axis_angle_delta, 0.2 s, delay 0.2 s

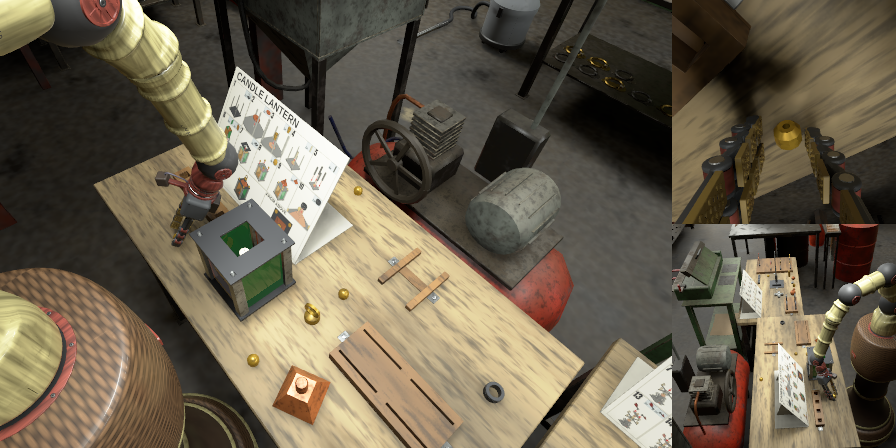R 413 208 29, -30 36 -88, -77 -64 0, 38. Camera 139 -424 863, 51 34 -79, 61 -79 6

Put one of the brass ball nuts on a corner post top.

position: 0.6 -0.7 1.6; rotation: 0.98 0.20 0.03 0.1; gripper: 3.8
